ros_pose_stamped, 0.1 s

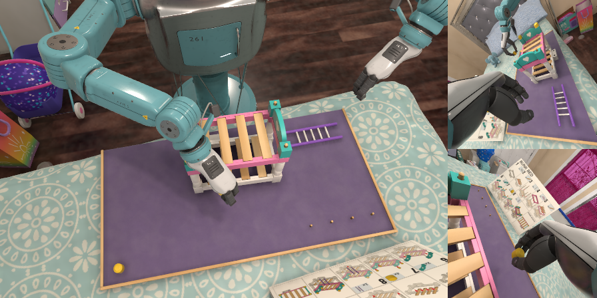R 683 -50 200, 0 0 -100, 88 47 0, 17, tips 15 30 124, 24 61 126, 7 62 125. L 513 346 264, 0 1 -100, -50 86 0, 26, tips 15 -26 124, 24 -67 126, 6 -67 125. Base. Camera 916 -65 876, -45 5 -89, 18 98 -3
right_pose: {position: {x: 0.6827, y: -0.0495, z: 0.2002}, orientation: {x: 0.515, y: 0.857, z: 0.001, w: 0.001}}
right_gripper: {position: 0.0168}
right_thumb: {thumb_x: 0.0148, thumb_y: 0.0301, thumb_z: 0.1240}
right_index: {index_x: 0.0236, index_y: 0.0613, index_z: 0.1257}
right_middle: {middle_x: 0.0065, middle_y: 0.0625, middle_z: 0.1249}
left_pose: {position: {x: 0.5127, y: 0.3462, z: 0.2643}, orientation: {x: -0.260, y: 0.965, z: 0.002, w: 0.002}}
left_gripper: {position: 0.0259}
left_thumb: {thumb_x: 0.0149, thumb_y: -0.0263, thumb_z: 0.1239}
left_index: {index_x: 0.0237, index_y: -0.0674, index_z: 0.1256}
left_middle: {middle_x: 0.0062, middle_y: -0.0671, middle_z: 0.1252}
base: {forward: 0.0000, left: 0.0000, turn_left: 0.000}

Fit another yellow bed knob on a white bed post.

right_pose: {position: {x: 0.6587, y: 0.0070, z: 0.2246}, orientation: {x: 0.431, y: 0.903, z: 0.001, w: 0.002}}
right_gripper: {position: 0.0022}
right_thumb: {thumb_x: 0.0161, thumb_y: 0.0363, thumb_z: 0.1223}
right_index: {index_x: 0.0229, index_y: 0.0577, index_z: 0.1248}
right_middle: {middle_x: 0.0058, middle_y: 0.0602, middle_z: 0.1237}
left_pose: {position: {x: 0.5128, y: 0.3465, z: 0.2637}, orientation: {x: -0.260, y: 0.965, z: 0.002, w: 0.001}}
left_gripper: {position: 0.0264}
left_thumb: {thumb_x: 0.0150, thumb_y: -0.0262, thumb_z: 0.1244}
left_middle: {middle_x: 0.0062, middle_y: -0.0676, middle_z: 0.1252}
